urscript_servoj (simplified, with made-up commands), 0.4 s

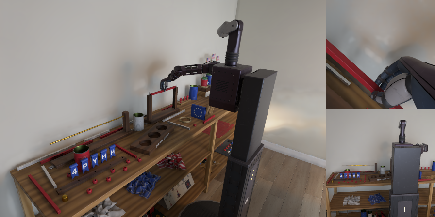R joints 85 44 -94 84 57 -48 50, 643 -186 232, 11 5 -99, 99 8 11, 8, tips 13 29 104, 18 50 105, 3 50 105, -11 50 102, -24 46 92. Torso joints 785. Base. Camera -362 1042 701, 59 -72 -37, -77 -64 3
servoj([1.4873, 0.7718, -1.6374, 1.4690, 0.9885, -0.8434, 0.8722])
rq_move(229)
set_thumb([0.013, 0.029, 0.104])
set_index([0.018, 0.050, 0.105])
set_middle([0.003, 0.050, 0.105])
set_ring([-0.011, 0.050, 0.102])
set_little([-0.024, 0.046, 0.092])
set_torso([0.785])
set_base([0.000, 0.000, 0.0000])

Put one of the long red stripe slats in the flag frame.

servoj([1.5080, 0.6676, -1.6313, 1.2464, 1.2748, -0.9437, 0.6288])
rq_move(255)
set_thumb([0.014, 0.039, 0.101])
set_index([0.018, 0.043, 0.103])
set_middle([0.004, 0.046, 0.104])
set_ring([-0.011, 0.049, 0.101])
set_little([-0.023, 0.046, 0.092])
set_base([0.000, 0.000, -0.0002])
